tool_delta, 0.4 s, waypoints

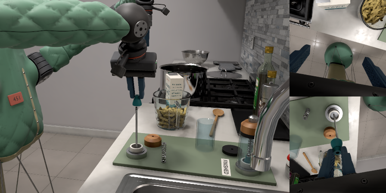R -20 201 732, 6 91 41, -99 0 16, 15. L -1 106 1138, 0 100 0, -16 0 -99, 110. Camera 1311, 0 28 96, 100 -1 0

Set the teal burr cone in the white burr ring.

R532503582500500500494 L500500500500500500500
